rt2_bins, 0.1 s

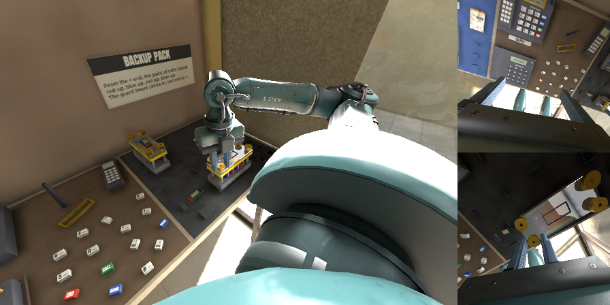R 315 -340 100, 0 0 -100, -42 -91 0, 27. L 467 105 283, 0 0 -100, 0 -100 0, 110. Base. Head -53 39. Camera 81 -68 437, 47 -62 -63, -80 -61 0

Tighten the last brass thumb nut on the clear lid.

0 128 128 128 128 128 171 192 128 128 128 128 128 128 0 128 128 128 128 128
